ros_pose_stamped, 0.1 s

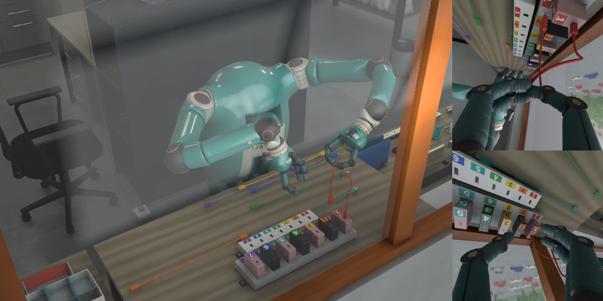R 511 -138 204, 22 37 -90, -50 83 22, 45, tips 0 -32 146, 12 31 147, -12 31 147. L 535 -22 244, 7 -81 -58, 98 16 -10, 0, tips 0 7 130, 12 -3 131, -12 -3 130. Base. Camera 1543 -1010 1233, -72 42 -55, 53 85 -4
right_pose: {position: {x: 0.5109, y: -0.1378, z: 0.2045}, orientation: {x: -0.241, y: 0.945, z: 0.157, w: 0.155}}
right_gripper: {position: 0.0453}
right_thumb: {thumb_x: 0.0000, thumb_y: -0.0317, thumb_z: 0.1456}
right_index: {index_x: 0.0115, index_y: 0.0307, index_z: 0.1468}
right_middle: {middle_x: -0.0115, middle_y: 0.0307, middle_z: 0.1468}
left_pose: {position: {x: 0.5354, y: -0.0219, z: 0.2439}, orientation: {x: 0.558, y: 0.691, z: -0.331, w: 0.319}}
left_gripper: {position: 0.0000}
left_thumb: {thumb_x: 0.0000, thumb_y: 0.0071, thumb_z: 0.1297}
left_index: {index_x: 0.0115, index_y: -0.0031, index_z: 0.1306}
left_middle: {middle_x: -0.0115, middle_y: -0.0026, middle_z: 0.1298}
base: {forward: 0.0000, left: 0.0000, turn_left: 0.000}

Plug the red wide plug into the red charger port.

right_pose: {position: {x: 0.5109, y: -0.1377, z: 0.2044}, orientation: {x: -0.241, y: 0.945, z: 0.157, w: 0.155}}
right_gripper: {position: 0.0458}
right_thumb: {thumb_x: 0.0000, thumb_y: -0.0319, thumb_z: 0.1456}
right_index: {index_x: 0.0115, index_y: 0.0314, index_z: 0.1467}
right_middle: {middle_x: -0.0115, middle_y: 0.0308, middle_z: 0.1467}
left_pose: {position: {x: 0.5331, y: -0.0287, z: 0.2450}, orientation: {x: 0.498, y: 0.727, z: -0.364, w: 0.302}}
left_gripper: {position: 0.0005}
left_thumb: {thumb_x: 0.0000, thumb_y: -0.0050, thumb_z: 0.1208}
left_index: {index_x: 0.0115, index_y: 0.0070, index_z: 0.1242}
left_middle: {middle_x: -0.0115, middle_y: 0.0052, middle_z: 0.1245}
base: {forward: -0.0001, left: 0.0000, turn_left: 0.000}
